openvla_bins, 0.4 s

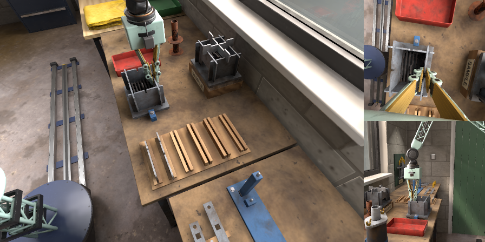R -118 -180 777, 3 58 81, 93 -31 19, 8. Camera 1429, -3 -59 -81

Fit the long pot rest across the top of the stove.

128 116 110 127 128 128 35
